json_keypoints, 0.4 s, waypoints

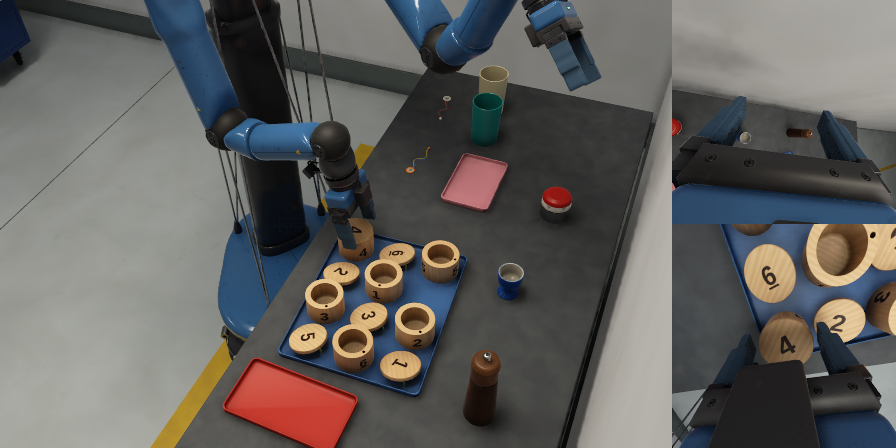R 493 -33 72, 18 13 -98, 57 -82 -1, 83. L 737 255 471, 75 4 -66, 44 -77 45, 94. Camera 1418 -508 1146, -64 29 -71, 47 88 -6
{"right": {"points": [472.0, -48.5, 189.0, 463.4, 9.3, 72.2, 522.6, -75.2, 71.6]}, "left": {"points": [646.7, 249.8, 549.8, 762.0, 210.7, 496.6, 711.7, 298.9, 444.9]}}

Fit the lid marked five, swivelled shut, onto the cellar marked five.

{"right": {"points": [474.9, -52.9, 204.7, 467.3, 4.7, 87.8, 525.0, -80.3, 87.3]}, "left": {"points": [647.0, 249.9, 549.7, 762.2, 210.8, 496.5, 711.9, 299.1, 444.8]}}
